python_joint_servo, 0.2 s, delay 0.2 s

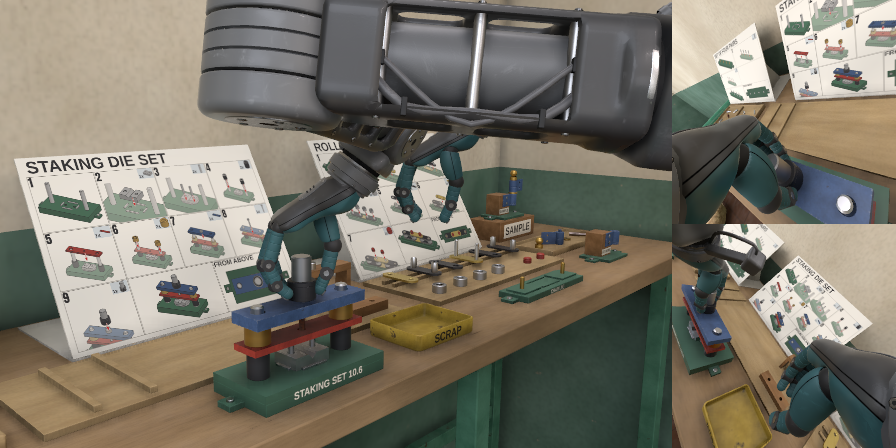R joints 78 23 -72 99 -119 74 -146, 548 43 184, 0 -1 -100, 78 62 -1, 28, tips 15 25 124, 21 68 125, 4 68 126, -12 69 122. L joints 101 55 -107 116 60 -97 118, 514 294 125, -1 -1 -100, -53 -85 1, 28, tips 14 -27 124, 21 -70 125, 4 -69 125, -12 -67 122. Torso joints 328. Base. Camera -165 759 354, 78 -60 -18, -61 -80 0
right.servo_j([1.367, 0.407, -1.262, 1.721, -2.085, 1.287, -2.541])
right.gripper.move(0.028)
right.move_thumb(0.015, 0.025, 0.124)
right.move_index(0.021, 0.068, 0.125)
right.move_middle(0.004, 0.068, 0.126)
right.move_ring(-0.012, 0.069, 0.122)
left.servo_j([1.760, 0.968, -1.871, 2.030, 1.043, -1.700, 2.065])
left.gripper.move(0.028)
left.move_thumb(0.014, -0.027, 0.124)
left.move_index(0.021, -0.070, 0.125)
left.move_middle(0.004, -0.069, 0.125)
left.move_ring(-0.012, -0.067, 0.122)
torso.move(0.328)
base.move(0.000, 0.000, 0.000)

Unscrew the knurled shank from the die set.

right.servo_j([1.365, 0.408, -1.263, 1.720, -2.086, 1.284, -2.542])
right.move_thumb(0.015, 0.025, 0.125)
right.move_middle(0.004, 0.069, 0.126)
left.servo_j([1.835, 0.701, -2.006, 1.664, 1.537, -1.900, 2.795])
left.gripper.move(0.013)
left.move_thumb(0.021, -0.047, 0.118)
left.move_index(0.020, -0.057, 0.122)
left.move_middle(0.004, -0.067, 0.124)
torso.move(0.330)
